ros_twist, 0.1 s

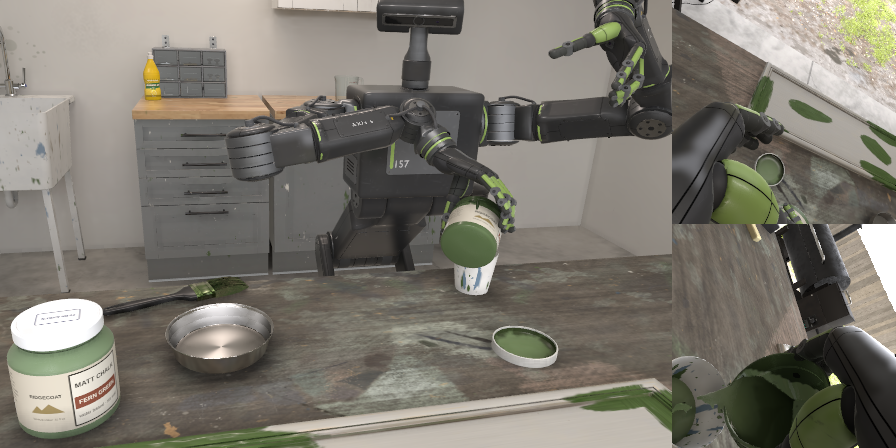R 436 -25 937, 42 -6 -90, 62 75 24, 91, tips 15 -9 124, 21 101 126, 4 93 126, -12 94 121, -28 106 101. L 469 107 1201, 18 -86 -47, -85 -38 36, 96, tips 15 12 123, 21 -106 124, 4 -106 125, -13 -107 122, -28 -104 102. Camera 1247 -472 1251, -91 22 -34, 22 97 4

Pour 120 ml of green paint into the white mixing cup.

right_twist: {linear: {x: 0.000, y: 0.000, z: 0.000}, angular: {x: 0.00, y: 0.00, z: 0.00}}
right_gripper: {position: 0.076}
right_thumb: {thumb_x: 0.000, thumb_y: 0.000, thumb_z: 0.000}
right_index: {index_x: 0.000, index_y: 0.000, index_z: 0.000}
right_middle: {middle_x: 0.000, middle_y: 0.000, middle_z: 0.000}
right_ring: {ring_x: 0.000, ring_y: 0.000, ring_z: 0.000}
right_little: {little_x: 0.000, little_y: 0.000, little_z: 0.000}
left_twist: {linear: {x: 0.000, y: 0.000, z: 0.000}, angular: {x: 0.00, y: 0.00, z: 0.00}}
left_gripper: {position: 0.096}
left_thumb: {thumb_x: 0.000, thumb_y: 0.000, thumb_z: 0.000}
left_index: {index_x: 0.000, index_y: 0.000, index_z: 0.000}
left_middle: {middle_x: 0.000, middle_y: 0.000, middle_z: 0.000}
left_ring: {ring_x: 0.000, ring_y: 0.000, ring_z: 0.000}
left_little: {little_x: 0.000, little_y: 0.000, little_z: 0.000}
